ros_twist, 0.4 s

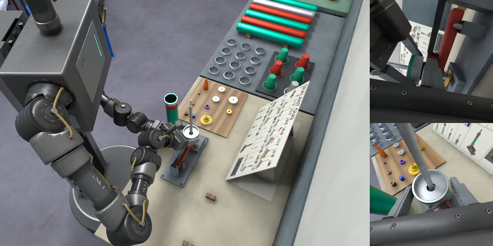R 443 -40 114, 63 53 -57, 65 -76 0, 73. L 400 -55 80, 90 -43 0, 0 0 -100, 0. Base. Camera 472 -693 1109, -4 58 -82, 100 4 -2

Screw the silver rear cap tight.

right_twist: {linear: {x: 0.005, y: 0.002, z: 0.003}, angular: {x: 0.00, y: 0.00, z: 0.52}}
right_gripper: {position: 0.073}
left_twist: {linear: {x: 0.000, y: 0.000, z: 0.000}, angular: {x: 0.00, y: 0.00, z: 0.00}}
left_gripper: {position: 0.000}
cmd_vel: {linear: {x: 0.000, y: 0.000}, angular: {z: 0.000}}
